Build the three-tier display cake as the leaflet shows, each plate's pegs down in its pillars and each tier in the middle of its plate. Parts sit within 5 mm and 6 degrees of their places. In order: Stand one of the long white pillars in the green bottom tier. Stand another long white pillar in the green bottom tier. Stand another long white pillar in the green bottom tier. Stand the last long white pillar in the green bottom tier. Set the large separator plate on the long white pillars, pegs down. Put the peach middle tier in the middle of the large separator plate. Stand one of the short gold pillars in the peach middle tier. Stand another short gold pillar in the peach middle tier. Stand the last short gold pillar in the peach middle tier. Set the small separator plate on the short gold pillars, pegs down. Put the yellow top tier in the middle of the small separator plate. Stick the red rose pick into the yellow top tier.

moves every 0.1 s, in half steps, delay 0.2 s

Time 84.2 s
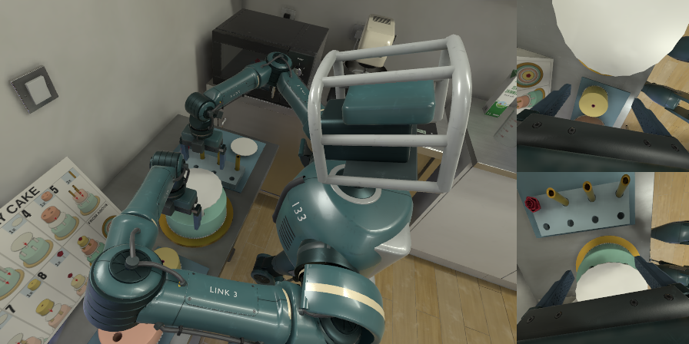C547 R474663408501600502597499475110e526603460 L461669357498600499597501474110e467595285

L499502502510500497500
L498504503522500494500
L495508504536500492500
L491512506547502487500
L490518507553502485500
L490522507555502483500
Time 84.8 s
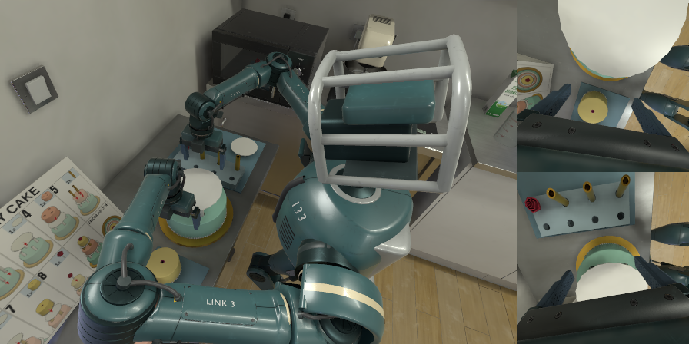C547 R474663408501600502597499475110e526603460 L461670357502599513597501474110e466599277

L491526506556502484500
L489530505556502484500
L489530505555504483500
L489528502549502484500
L490522500538500488500
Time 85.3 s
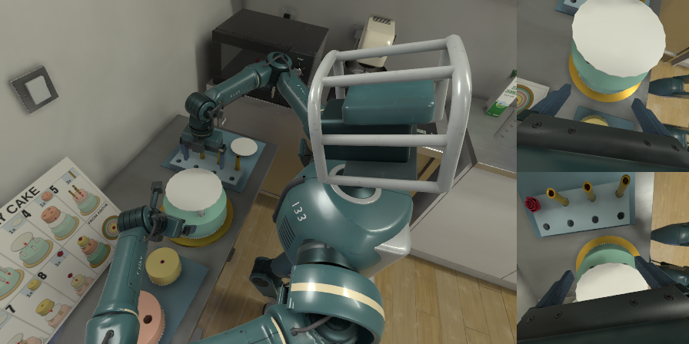C547 R474663408501600502597499475110e526603460 L458676359516580558596501473110e467619255

L493514500528500493500
L496508502515502496500
hold
hold
hold
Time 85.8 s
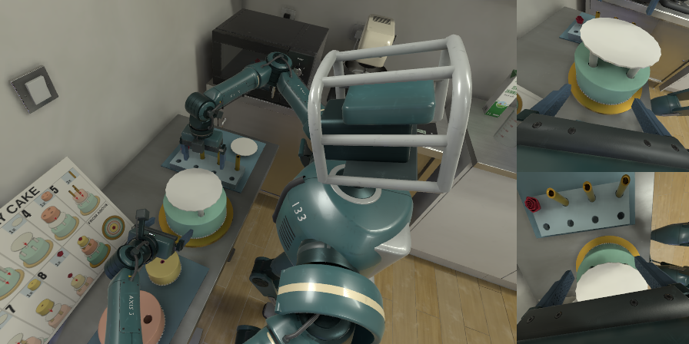C547 R474663408501600502597499475110e526603460 L456682359523557579596500472110e473637248

hold
R499500482503488500500 L496498485494504501500
R497500460506472499497 L490498470489508505497
R494502431508454499500 L481496449482512507500
R491502414510444500500 L476496435477516508500
R490502401510434500500 L470494426475520511500
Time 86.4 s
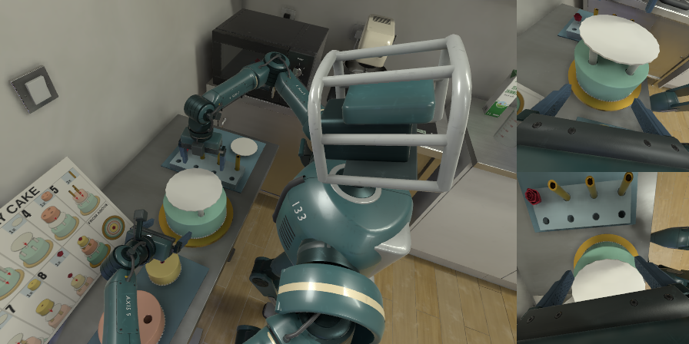C547 R473663403501600505599499488107e520602455 L455681355525561575595500468107e473634247

R488502397512430501495 L469494423473522513496
R488504395510430503500 L469494423473520513500
R488504395511430505500e441488415 L469494423473520513500
R487502396510432507500e451486415 L468494422475520514500
R486500393509432509496e457490414 L467492424475522517495
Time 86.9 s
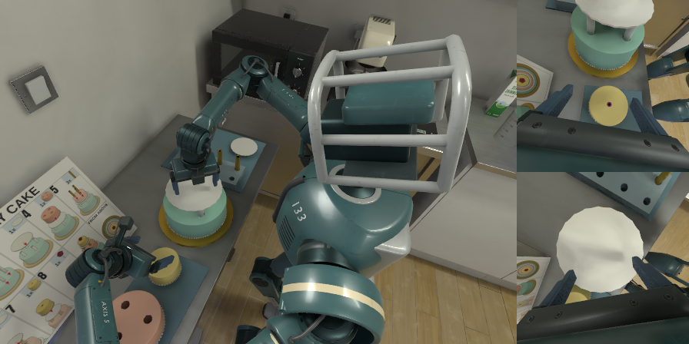C547 R471664377494599514589499546102e502599435 L447680336529579554588500452103e473626244

R486502393507432508500e463496416 L467492424475520517500
R487502392506430509497 L467492424477520518500
R487504392506430509500 L465492422477520518500
R487502389505430511500 L465492422479520519496
R486502391503432512500 L467492424479520519500
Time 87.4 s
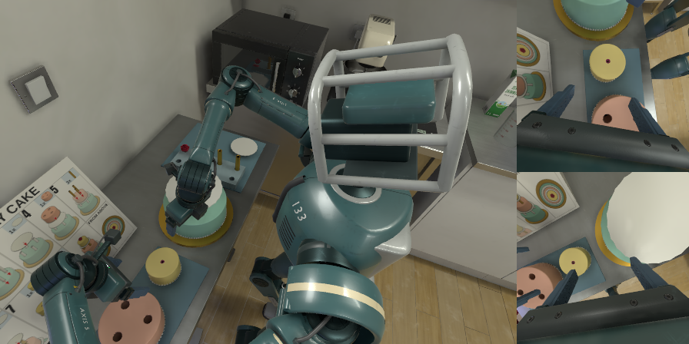C547 R467664349478597512544499590095e492598413 L438678315525592531577501436098e474619242

R487504389502430511496 L465492422479520522500
R486514391500428510500 L464490424481520523500
R482526395497428510500 L463494426481520523496
R477548413497432508500 L465512432482518521500e513492482
R473564438498440503500 L471534442487516518500e512500484
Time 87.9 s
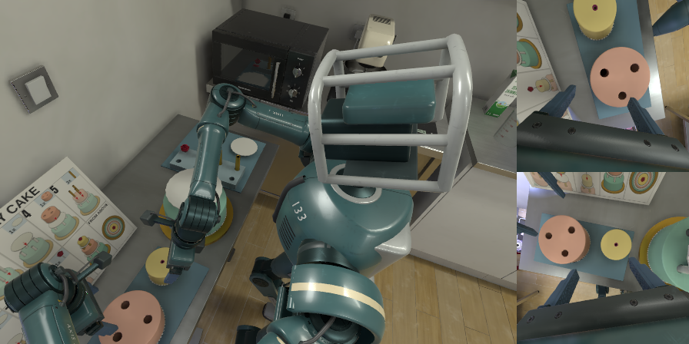C547 R464665323467594497489499599091e490601398 L430676297512599512565501424094e477616238

R476560465497456500500 L482546464492510511500
R483546483497472500500 L493544485
R490524493 L498526499
R497510498500496500500
R500500500500500500500
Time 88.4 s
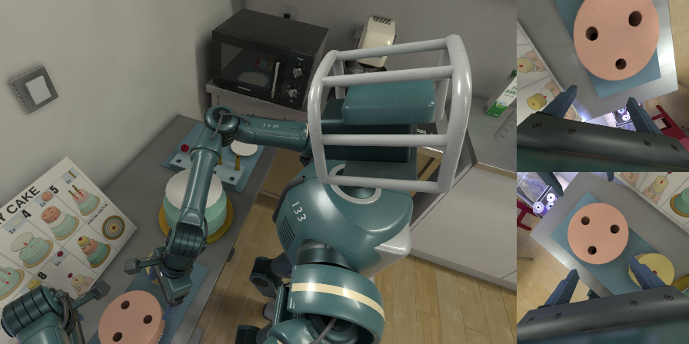C547 R458679308468593479445500583091e488612392 L424684285501600501556500417090e479618235

hold
hold
hold
R499518502 L511514508
R498538503 L521528515
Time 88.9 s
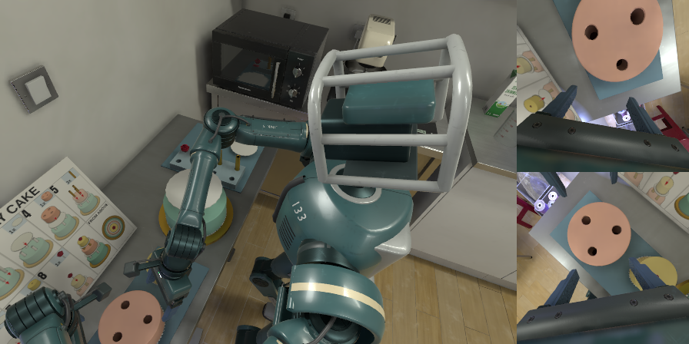C547 R458679308468593479444500583091e488612392 L424684285500600501556500417090e479618235

R498554503 L522544514
R499556502 L515552511
R499552502 L508552506
R498542499 L505542504
R494524495 L506524505
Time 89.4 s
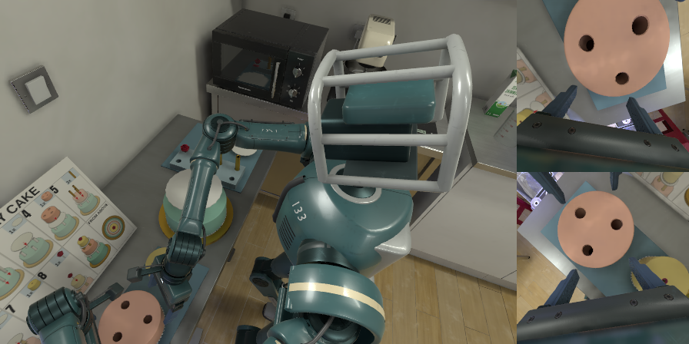C547 R458689309468593479445500583091e487617391 L428692288500600501556500417090e479620235

R489508492 L511508508
R485500489 L515500511
R487498491 L516500509
R490498493
R489498495499500502497
